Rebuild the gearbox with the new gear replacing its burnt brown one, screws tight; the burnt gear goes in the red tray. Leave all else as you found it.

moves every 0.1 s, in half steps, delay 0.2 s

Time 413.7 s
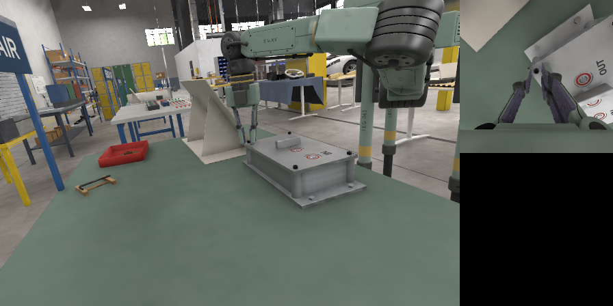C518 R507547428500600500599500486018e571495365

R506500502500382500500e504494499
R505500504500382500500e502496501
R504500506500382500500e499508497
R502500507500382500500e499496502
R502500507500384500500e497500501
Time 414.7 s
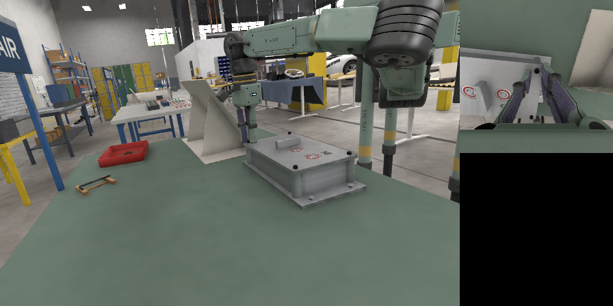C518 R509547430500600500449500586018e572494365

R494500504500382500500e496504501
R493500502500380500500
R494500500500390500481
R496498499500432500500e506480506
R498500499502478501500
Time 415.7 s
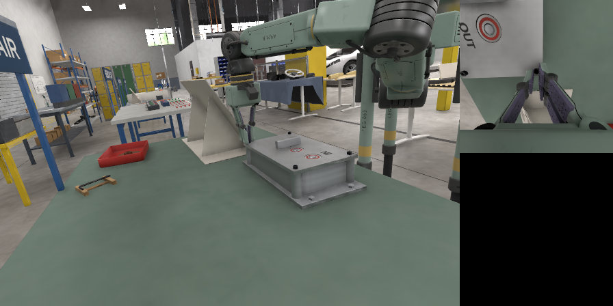C518 R507547431500600500404500472008e572490367

R506500502500588500500
R506500500500608500500
R507500498500610500500
R507500498500610500500e489544490
R506500496500610500500
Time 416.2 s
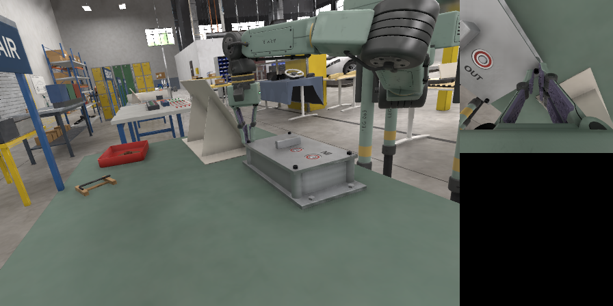C518 R508547431500600500406500535008e570495366

R506500496501610498500
R504500495501608498500e501506496
R503500492500610500500
R503500492500608500500e507492498
R500500494498610499500e504492499
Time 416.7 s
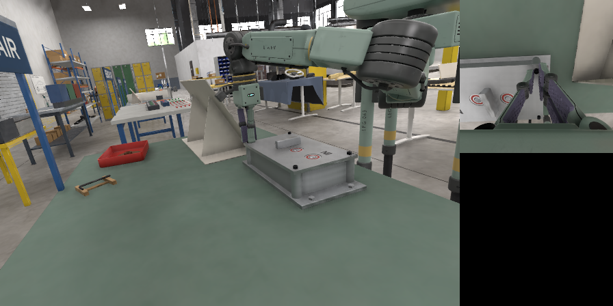C518 R509547430500600501482499598008e568503364

R500500494498606499500
R498500493500608500500e500500500
R497500495500610500500
R495500496500610500500e501490503
R495500496500610500500
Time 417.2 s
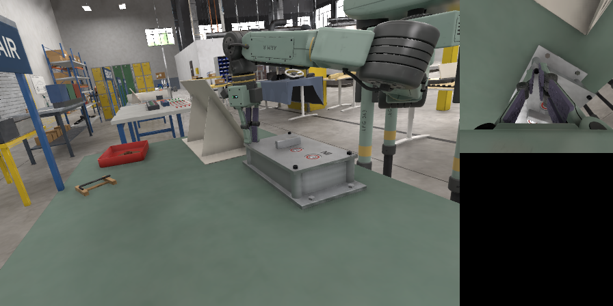C518 R509547428500600500576500566008e569504363

R494500498499610502500e497502501
R494500500499606502500e499492504
R496500501498610499500
R495500503498610499500e496494505
R497500503500608500500e499494504
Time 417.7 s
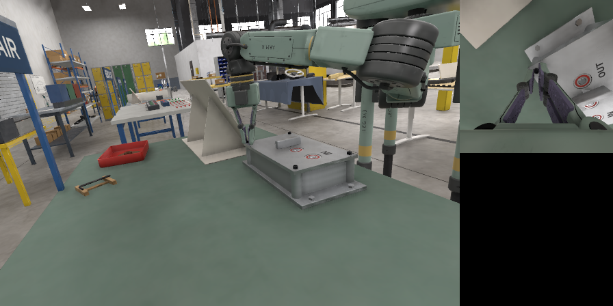C518 R507547428500600500595500469008e569503363

R496500505500610500500e495504503
R498500506500612500500e497498503
R498500506500602500500
R499500502500564500500
R500500500
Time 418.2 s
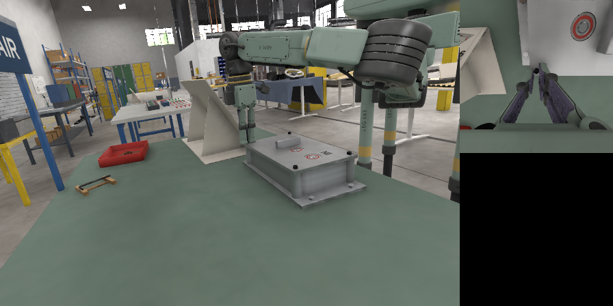C518 R506547429500600500532500405009e567503365

hold
hold
R501500503500548500500
R501500504500588500510e502492501
R501500503500566500500e508478501
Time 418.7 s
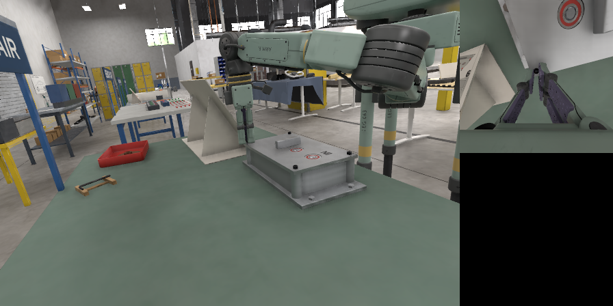C518 R506547429500600500504500400008e566505365

hold
R499500502500504500500
hold
hold
hold
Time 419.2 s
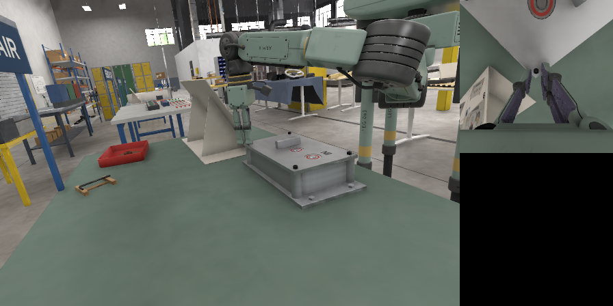C518 R506547430500600500461500408018e567503365

R497478497500500500506
R494458492500494500500
R484464478500456500500
R474482466500416500500
R469494460500398500500
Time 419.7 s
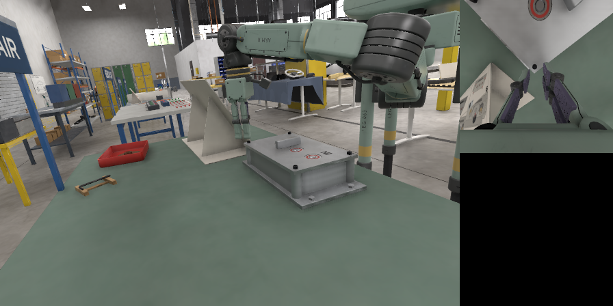C518 R506543429500600500463500407024e567501366

R467500459500396500500
R465502461500392500500
R461506466500390500500
R457508471499392502500e492488512
R458510475499394502500e484504509
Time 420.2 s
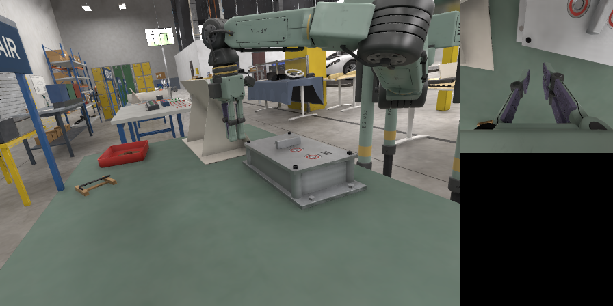C518 R496541418501600500560500420024e569494367

R455512476499392502500e478504514
R455516478500390500500e479496518
R455516483500392500500
R453514484499392502500e473512518
R452516486499392502500e468520519
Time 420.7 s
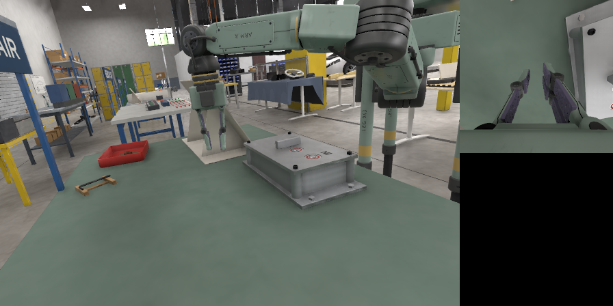C518 R484544411501600500599499510024e565493371

R454518487500394500500e471508524
R452518486500390500500e471502528
R451518488497390501500e471504530
R453520488498390499500
R453520490500390500500
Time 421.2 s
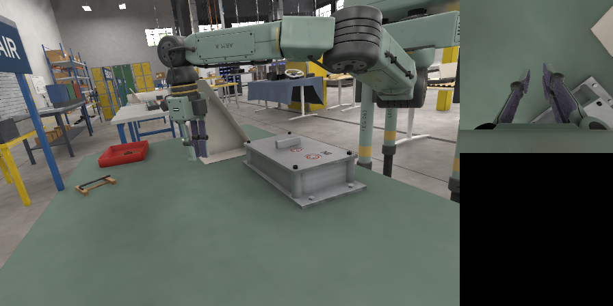C518 R471549407501600500543499590024e557495378

R453520490499392502500
R453518490499396502500
R454516491499408502500
R463514492498428499500
R479510495498460499500
